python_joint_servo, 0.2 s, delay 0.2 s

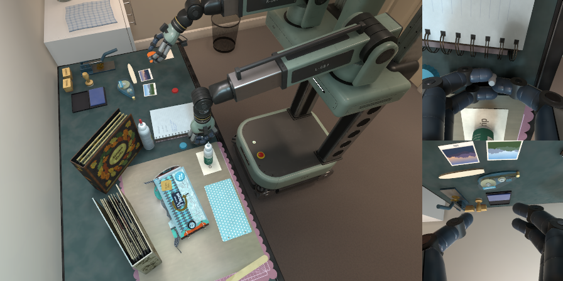R joints 6 86 38 2 -37 -93, 686 -227 170, 74 -5 -67, 7 100 0, 52, tips 0 -35 146, 12 34 147, -12 34 147. L joints -3 77 133 0 -77 3, 588 141 0, 0 0 -100, -100 1 0, 0, tips 0 8 129, 12 -8 131, -12 -1 128. Torso joints 599. Camera 748 688 875, -18 -51 -84, -95 32 1
right.servo_j([0.097, 1.494, 0.038, 0.035, -0.654, -1.618])
right.gripper.move(0.052)
right.move_thumb(0.000, -0.035, 0.146)
right.move_index(0.012, 0.034, 0.147)
right.move_middle(-0.012, 0.034, 0.147)
left.servo_j([-0.054, 1.344, 0.133, -0.003, -1.345, 0.049])
left.gripper.move(0.000)
left.move_thumb(0.000, 0.008, 0.129)
left.move_index(0.012, -0.008, 0.131)
left.move_middle(-0.012, -0.001, 0.128)
torso.move(0.599)

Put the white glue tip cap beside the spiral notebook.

right.servo_j([0.259, 1.528, 0.063, 0.006, -0.690, -1.579])
right.move_index(0.012, 0.035, 0.147)
left.servo_j([-0.054, 1.344, 0.134, -0.003, -1.344, 0.048])
left.move_thumb(0.000, 0.001, 0.126)
left.move_index(0.012, 0.005, 0.122)
left.move_middle(-0.012, 0.002, 0.126)
